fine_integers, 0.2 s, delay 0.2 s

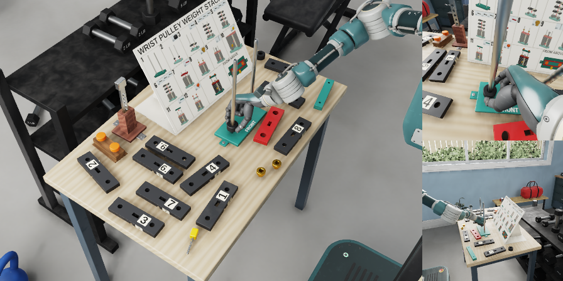R 573 6 45, 12 48 -87, 97 -25 0, 17, tips 16 24 124, 15 68 125, 6 45 63, -10 43 56, -22 42 51. Base. Camera 54 882 1108, 38 -55 -75, -82 -57 0
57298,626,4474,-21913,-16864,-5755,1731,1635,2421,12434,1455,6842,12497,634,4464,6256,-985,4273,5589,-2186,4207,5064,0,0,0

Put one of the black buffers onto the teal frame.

57199,656,2669,-21941,-16836,-5768,249,1768,3997,12037,1701,5134,12009,632,4466,6246,-1038,4274,5633,-2157,4182,5088,-2,7,-2
